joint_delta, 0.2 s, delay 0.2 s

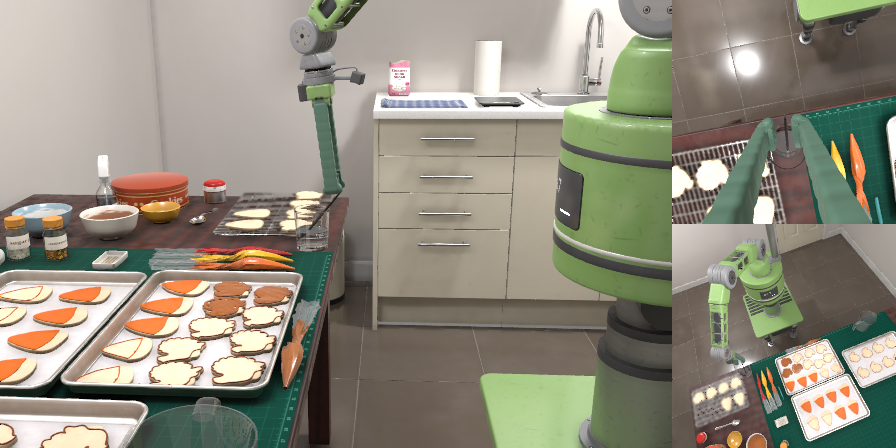R joints 34 62 70 -4 54 -28, 610 -386 154, -12 1 -99, 6 100 0, 24. Torso joints 102. Camera 487 1159 517, 7 -96 -28, -100 -7 -1

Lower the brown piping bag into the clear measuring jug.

R498423567513478504526
